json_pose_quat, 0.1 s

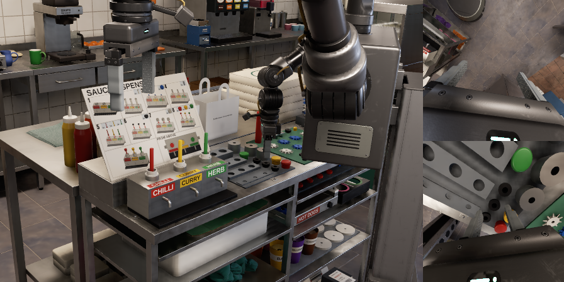R 331 -507 60, 0 0 -100, 28 -96 0, 49. L 387 501 523, 0 0 -100, 0 100 0, 110. Base. Camera 23 1252 746, 27 -90 -34, -95 -30 3
{"right": {"position": [0.331, -0.507, 0.060], "rotation": [0.001, -0.990, -0.141, -0.001], "gripper": 0.049}, "left": {"position": [0.387, 0.501, 0.523], "rotation": [0.000, 0.000, 1.000, 0.000], "gripper": 0.110}, "base": [0.000, 0.000, 0.000]}

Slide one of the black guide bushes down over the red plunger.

{"right": {"position": [0.331, -0.510, 0.047], "rotation": [-0.002, -0.991, -0.136, -0.001]}, "left": {"rotation": [0.000, 0.001, 1.000, 0.000]}}
